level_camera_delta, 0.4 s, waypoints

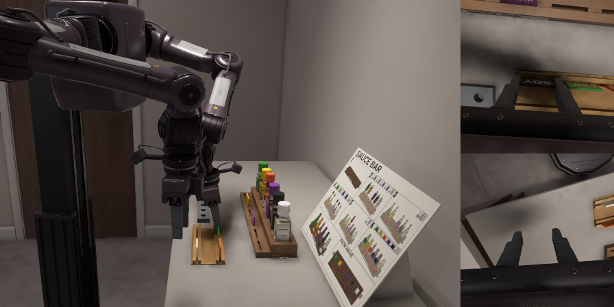R -92 376 760, 0 100 0, 11 0 99, 44. L -24 519 1100, 21 98 2, 8 0 -100, 49. Base. Camera 1432, 1 27 96, 100 -3 0

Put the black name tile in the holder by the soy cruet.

R500500500500501499500 L527441492500500500490 B500500500
